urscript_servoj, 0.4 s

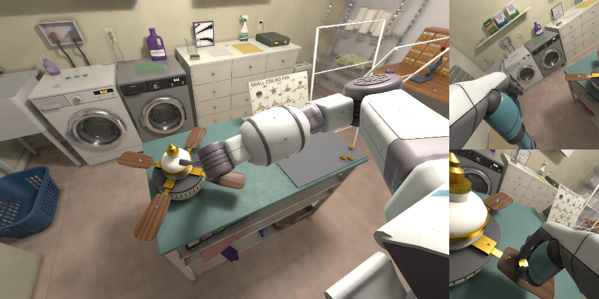R joints 94 51 -105 133 38 -99 125, 528 -188 120, 0 1 -100, 78 -62 0, 13, tips 21 41 153, 34 76 155, 9 74 154. L joints 13 84 46 125 90 -98 31, 454 477 558, 0 0 -100, -100 0 0, 119, tips 21 14 152, 30 -130 154, 6 -130 154. Torso joints 529. Base. Head -25 46. Camera 150 -34 685, 63 -29 -72, -42 -91 0
servoj([1.6492, 0.8876, -1.8369, 2.3239, 0.6588, -1.7213, 2.1837]) # right
rq_move(226) # right
set_thumb([0.021, 0.041, 0.153]) # right
set_index([0.034, 0.076, 0.155]) # right
set_middle([0.009, 0.074, 0.154]) # right
servoj([0.2330, 1.4631, 0.7983, 2.1797, 1.5631, -1.7087, 0.5334]) # left
rq_move(0) # left
set_thumb([0.021, 0.014, 0.152]) # left
set_index([0.030, -0.130, 0.154]) # left
set_middle([0.006, -0.130, 0.154]) # left
set_torso([0.529])
set_base([0.000, 0.000, 0.0000])
set_head([-0.4373, 0.8043])

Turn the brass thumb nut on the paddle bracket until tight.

servoj([1.6574, 0.7365, -1.8034, 2.1747, 1.0048, -1.9670, 2.7215]) # right
rq_move(255) # right
set_thumb([0.024, 0.066, 0.144]) # right
set_index([0.031, 0.063, 0.151]) # right
set_middle([0.008, 0.064, 0.150]) # right
servoj([0.2305, 1.4610, 0.7956, 2.1803, 1.5616, -1.7068, 0.5335]) # left
set_torso([0.530])
set_base([0.000, 0.000, 0.0005])
set_head([-0.4361, 0.8040])
